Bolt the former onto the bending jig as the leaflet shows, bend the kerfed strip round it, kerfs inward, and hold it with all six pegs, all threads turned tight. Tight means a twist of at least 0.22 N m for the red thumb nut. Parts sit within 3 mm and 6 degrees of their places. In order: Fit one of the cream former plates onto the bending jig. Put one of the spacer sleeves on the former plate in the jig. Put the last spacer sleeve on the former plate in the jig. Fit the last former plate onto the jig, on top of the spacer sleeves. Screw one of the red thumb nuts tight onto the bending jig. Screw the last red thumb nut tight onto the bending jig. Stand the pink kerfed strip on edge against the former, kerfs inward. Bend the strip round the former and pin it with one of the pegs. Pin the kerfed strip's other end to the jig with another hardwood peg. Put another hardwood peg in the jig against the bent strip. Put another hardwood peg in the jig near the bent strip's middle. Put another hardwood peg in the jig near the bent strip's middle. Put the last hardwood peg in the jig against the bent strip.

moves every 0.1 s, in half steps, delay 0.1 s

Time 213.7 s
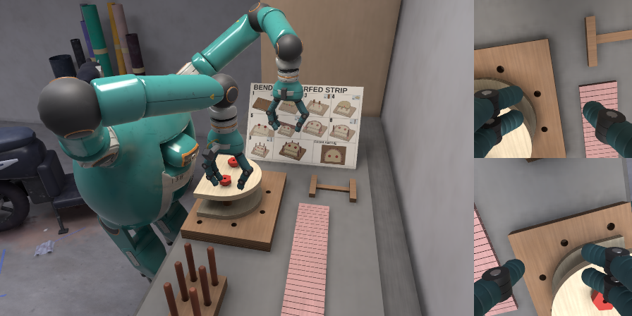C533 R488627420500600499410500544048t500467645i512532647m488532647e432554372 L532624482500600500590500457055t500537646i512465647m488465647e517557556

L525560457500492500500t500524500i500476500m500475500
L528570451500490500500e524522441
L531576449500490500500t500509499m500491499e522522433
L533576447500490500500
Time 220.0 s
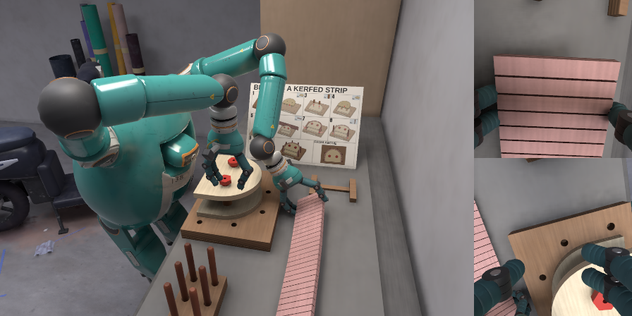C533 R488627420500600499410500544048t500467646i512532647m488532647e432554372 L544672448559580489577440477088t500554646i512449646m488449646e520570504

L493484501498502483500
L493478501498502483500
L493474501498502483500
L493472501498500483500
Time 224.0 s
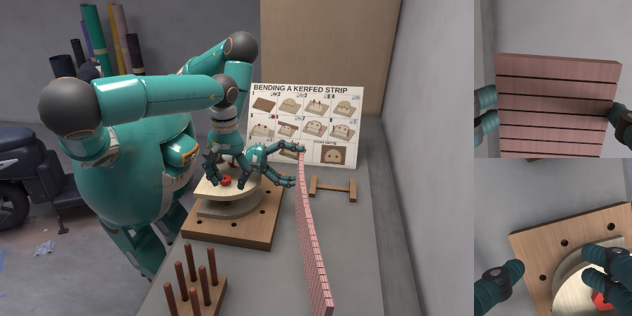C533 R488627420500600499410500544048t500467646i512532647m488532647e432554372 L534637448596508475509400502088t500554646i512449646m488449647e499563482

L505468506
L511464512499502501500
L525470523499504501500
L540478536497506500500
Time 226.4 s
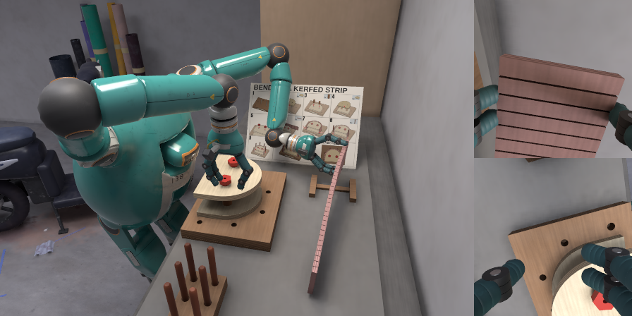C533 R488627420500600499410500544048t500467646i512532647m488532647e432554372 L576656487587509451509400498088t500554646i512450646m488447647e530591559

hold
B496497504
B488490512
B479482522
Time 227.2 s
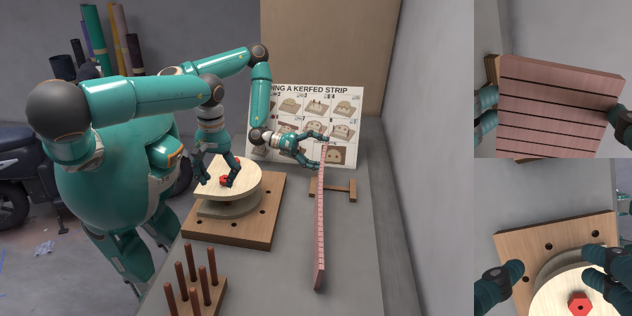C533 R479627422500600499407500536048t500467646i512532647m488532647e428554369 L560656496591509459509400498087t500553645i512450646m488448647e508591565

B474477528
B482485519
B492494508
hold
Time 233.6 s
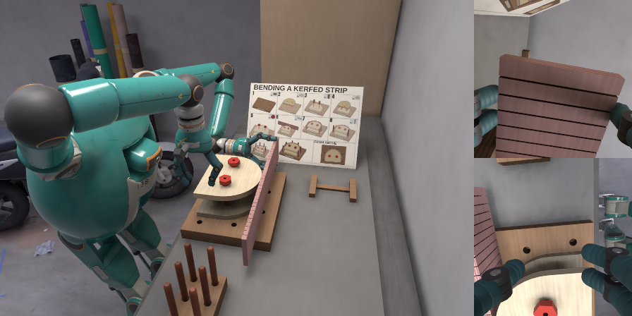C533 R469627423500600499404500527048t500467646i512532647m488532647e423554366 L523664511594500466504401512092t500556645i512448647m488446647e479610581

L500500500499500501500t500504500i500497500m500497500
L497500500t500507500i500492500m500493500
L487500504500500503500t500509500i500488500m500490500e500496500
L479498506501500507500t500506500i500491500m500494500
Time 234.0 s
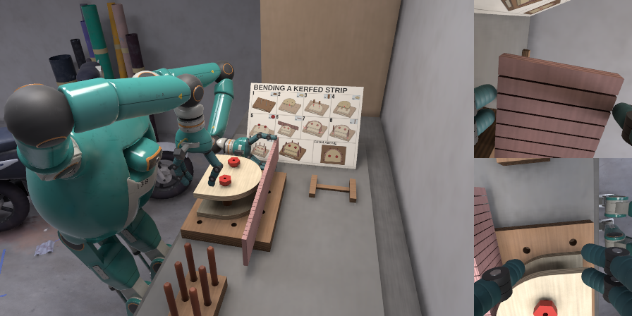C533 R469627423500600499404500527048t500467646i512532647m488532647e423554366 L522664511594501466505401513103t500561645i512442647m488440647e479610581

L491490503505504517500i500496500
L507486499508506529500
L518480496512508541500
L521474494516508549500t500499501
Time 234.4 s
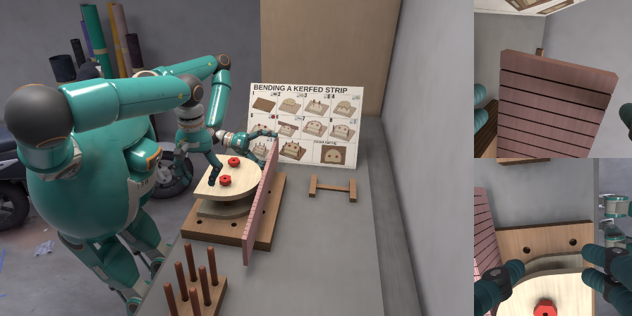C533 R469627423500600499404500527048t500467646i512532647m488532647e423554366 L522663511592518464522403508113t500566645i512436647m488436647e476603585

L520472492516506549500
Re501500501 L519472491514504547500t500499500e470424506
L519474491514502544500
L517474492514500541500
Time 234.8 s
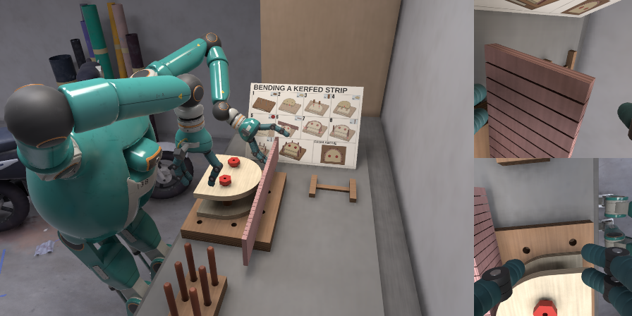C533 R469627423500600499404500527048t500467646i512532647m488532647e423554366 L526657509578552465555416496112t500565646i512436647m488436647e468585590

L514476492513500540500
L514476492512498539500
L513478493512498536500
L513478493512496536500e511456459
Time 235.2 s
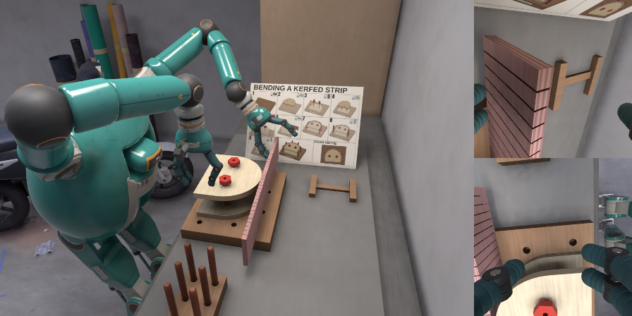C533 R469627423500600499404500527048t500467645i512532647m488532647e423554366 L529652508559575471576436489112t500565645i512436647m488436647e467572585

L514476492513496537500e518474461
L514474492513496540500e524492467
L514474492513496543500e531502463
L514474489514496547500e540502446
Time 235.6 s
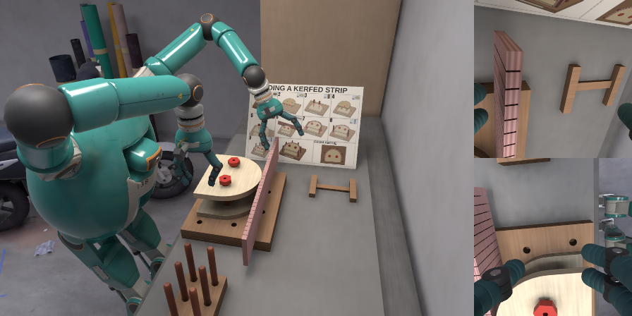C533 R469627423500600499404500527048t500467645i512532647m488532647e423554366 L532647507536591480591461487112t500565645i512436647m488436647e470566577

L516470488514494550500
L515472486513496546500
L510480490510496537500
L506490495505498520500
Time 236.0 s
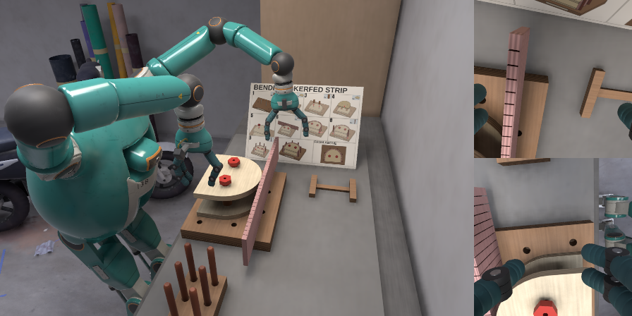C533 R469628423500600499404500527048t500467646i512532647m488532647e423554366 L534641504502599490599496487112t500565645i512436647m488436647e480567563

hold
L500500503
hold
hold
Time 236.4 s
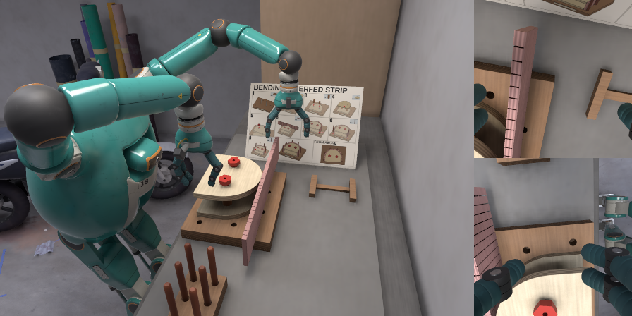C533 R469627423500600499404500527048t500467646i512532647m488532647e423554366 L534640504497600491599502488112t500565645i512436647m488436647e482568559

R501500499500502500500t500501500i500498500m500499500 L500498500500498500500
R502504490500514500500t500505500i500494500m500494500 L501490499500488500500t500498501i500502500m500501500
R503506480500528500500 L503482500503478500500t500494502i500505501m500504501
R505508470500542500500t500505500i500494500m500494500 L504486499503470500500t500499500i500501500m500501500e493484493
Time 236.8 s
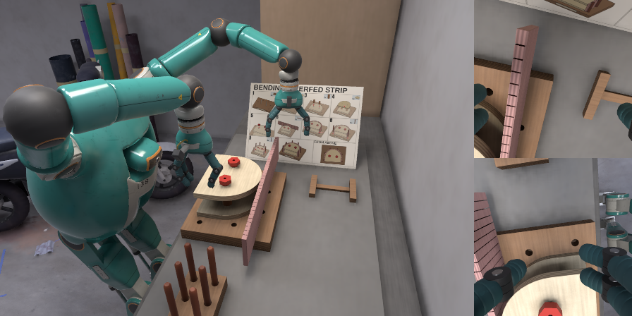C533 R470628422500600499406500534042t500470646i512529647m488529647e423554365 L535639504498600492600502494110t500564646i512437647m488436647e482567559

R507510463500554500500t500505500i500495500m500495500 L504492499501466499500t500502499
R507512461500562500500t500505499i500496499m500496499e482502487 L506494500501460499500t500503499
R508514459500564500500t500502500i500498500m500498500e481500488 L506496500503454500500
R507512458500564500500t500501500m500499500e481502488 L507496499504444499500i500499500
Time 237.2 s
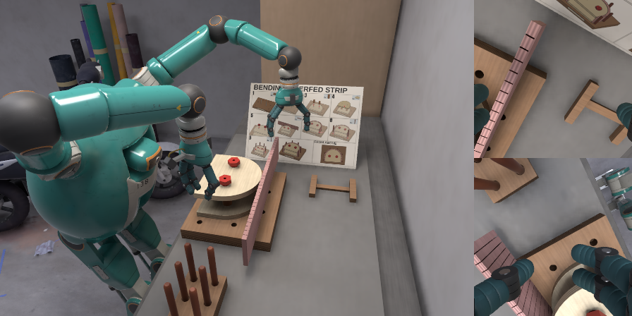C533 R471630414500600500428500570030t500476645i512523647m488524646e419555362 L536637504500600493597501522110t500564646i512438647m488437647e481565557

R508512456500566500500 L509498497504438499500
R508512456500566500500 L509498497504436499500
R508514456500564500500 L510500499504436499500
R508514456499566499500 L510502499504434499500
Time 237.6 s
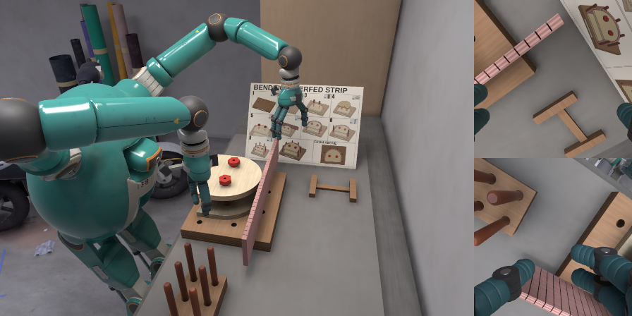C533 R473633404500600500471500596030t500476645i512523647m488523647e416556359 L538636504503600497577499564110t500564646i512437647m488437647e481562554

R508514456497566500500 L510500499504434499500
R508512456499566501500 L509498497504436499500e506506489
R507512458500566500500 L510500499504436499500
R507512458500564500500e491522481 L510502499504434502500
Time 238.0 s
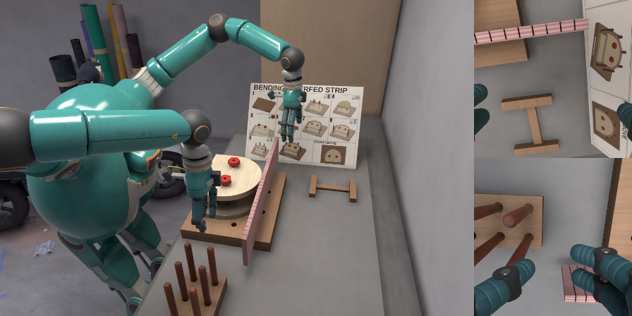C533 R475636395500600500521501598030t500476645i512523647m488523647e413558357 L540636503504600503537496593110t500564646i512437647m488437647e482562551

R507514458500562500500e491528479 L510500499504434502500e509506478
R508512459499560499500 L511500497504434502500e512516483
R507510466500554500500 L511502497503436500500e509510480
R505506476500540500500 L511500500501436501500
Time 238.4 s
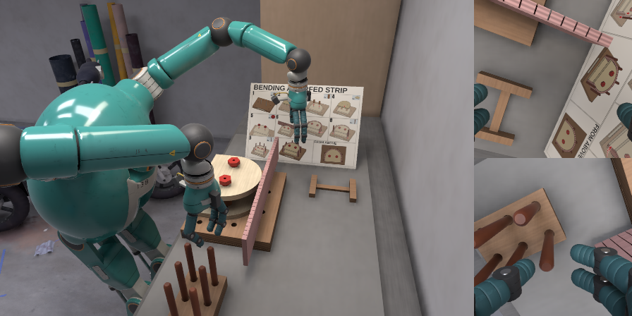C533 R477639386500600500563500578030t500476645i512523647m488523647e411562353 L542637503501600507487493599110t500564646i512437647m488437647e484564546

R502506482500526500500 L511500500503434503500e512516481
R502504490500514500500 L513502499503436503500
L511502497503440503500
L508504500503446503500
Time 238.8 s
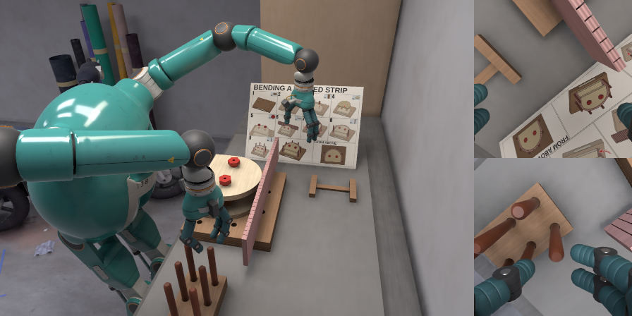C533 R477640382500600500576500565030t500476645i512523647m488523647e410563352 L545637503495600508443490581110t500564646i512437647m488437647e486567541

R500500500 L508506500501454501500
L508508500501460501500
L506518500501460501500
L503552500501462501500
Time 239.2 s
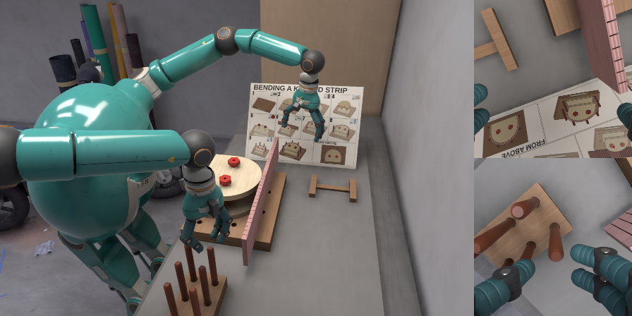C533 R477640382500600500575500566030t500476645i512523647m488523647e410563352 L546638503491599507418488556110t500564646i512437647m488437647e488570538

L503582500499464501500
L500594500499468501500
L500584500500472500500
L500564500500480500500
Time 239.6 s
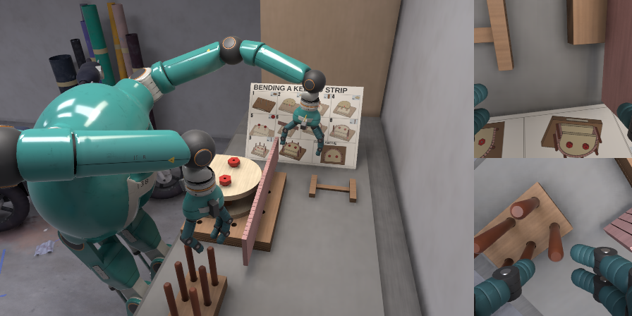C533 R477640382500600500575500566030t500476645i512523647m488523647e410563352 L546656503488599505406487533110t500564646i512437647m488437647e491578538

L500546500500486500500
L500524500
hold
hold
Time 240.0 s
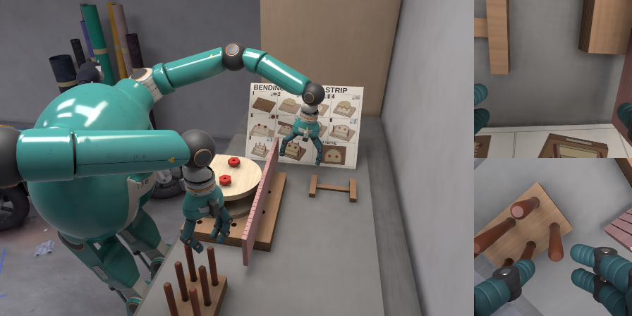C533 R477640382500600500575500566030t500476645i512523647m488523647e410563352 L546664503487599504404487524110t500564646i512437647m488437647e493583538

R500522500499500499500
R501546501
R501558501
R501558499
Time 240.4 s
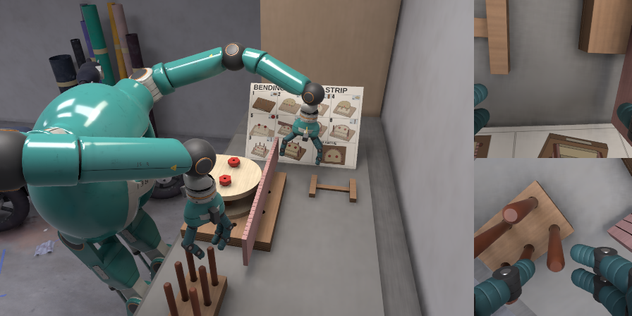C533 R478646383501600499575500566030t500476645i512523647m488523647e411564352 L546664503487599504404487524110t500564646i512437647m488437647e493583538

R500560500e517524495
R500558500e514528492
R500550500
R500538500
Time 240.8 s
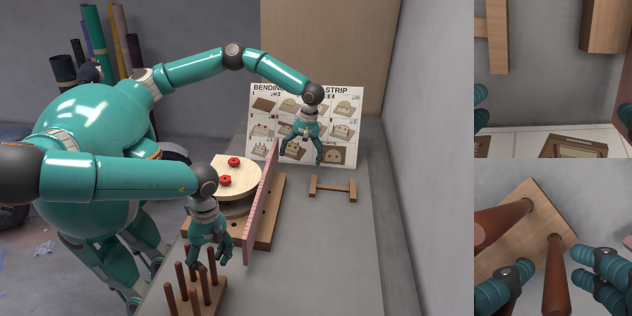C533 R478659383500600500575500566030t500476645i512523647m488523647e415569351 L546664503487599504404487524110t500564646i512437647m488437647e493583538

R500520500
hold
hold
Rt500504500i500495500m500496500
R500500500500502500500i500494500m500495500
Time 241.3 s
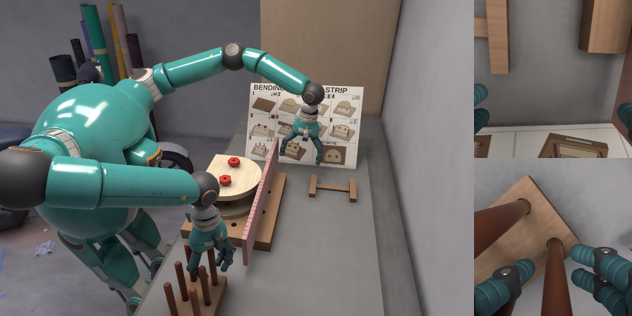C533 R478663383501600500575500566029t500476645i512523647m488523647e417571351 L546664503487599504404487524110t500564646i512437647m488437647e493583538

Rt500505500i500494500m500495500
Rt500504500i500494500m500495500
Rt500504500i500494500m500495500
Rt500504500i500494500m500495500
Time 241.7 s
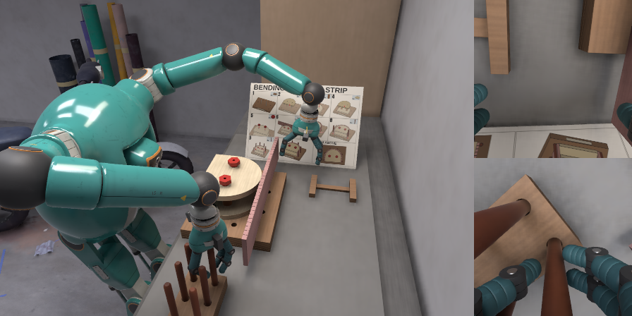C533 R478663383501600500576500565017t500482645i512515647m488517647e417571351 L546664503487599504404487524110t500564646i512437647m488437647e493583538

Rt500504500m500495500
R500500500500498500500t500504500i500497499m500495500
Rt500504500
Rt500505498i500495498m500496498
